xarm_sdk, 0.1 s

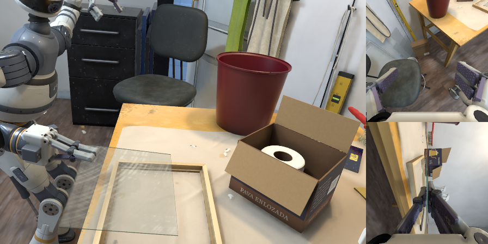R 329 -508 58, 98 -17 -9, 9 -2 100, 2. L 260 257 270, 62 -28 -73, -54 -83 -14, 120. Camera 484 -1117 465, 8 89 -44, 99 -5 9
right.set_servo_cartesian([328.7, -508.1, 58.3, 95.2, -0.6, 80.2])
right.set_gripper_position(11)
left.set_servo_cartesian([259.7, 257.3, 269.8, -169.2, -42.0, -40.2])
left.set_gripper_position(850)

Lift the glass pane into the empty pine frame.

right.set_servo_cartesian([328.7, -515.5, 58.4, 94.7, 0.0, 78.1])
right.set_gripper_position(0)
left.set_servo_cartesian([259.6, 257.4, 269.8, -169.2, -42.0, -40.2])
